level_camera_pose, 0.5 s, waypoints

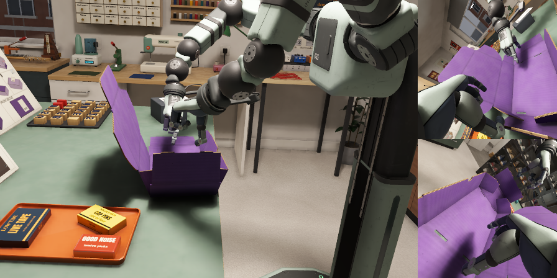R -86 370 976, -12 99 -1, 8 0 -100, 57, tips 14 -9 104, 13 84 105, 5 37 62, -8 34 56. L -38 278 738, -18 97 15, 75 23 -62, 39, tips 13 -4 97, 12 -76 98, 5 -37 63, -8 -34 56. Base. Camera 442, 2 36 93, 100 -5 0
R478592494488599499508500400057t500500500i500500500m500500500r500500500 L491570434482597515575523438039t500500500i500500500m500500500r500500500 B500500500

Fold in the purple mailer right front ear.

R490585518495600499508500400060t498498500i500505499 L489573457495600503596506473061t500515506i500487506
